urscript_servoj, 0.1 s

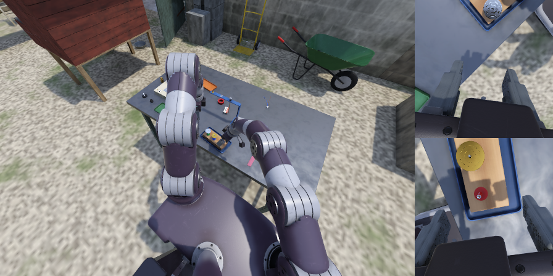R joints -44 72 8 55 23 32 -58, 449 255 950, 4 32 -95, 99 -11 0, 94. L joints 34 32 25 82 -1 41 -90, 426 440 1075, 0 0 -100, -83 -56 0, 52. Torso joints 865. Base. Camera -2 46 1727, 43 32 -85, 61 -80 0
servoj([-0.7730, 1.2610, 0.1339, 0.9668, 0.4022, 0.5524, -1.0062]) # right
rq_move(1) # right
servoj([0.5971, 0.5558, 0.4389, 1.4260, -0.0088, 0.7185, -1.5722]) # left
rq_move(114) # left
set_torso([0.865])
set_base([0.000, 0.000, 0.0000])

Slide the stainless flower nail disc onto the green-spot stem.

halt
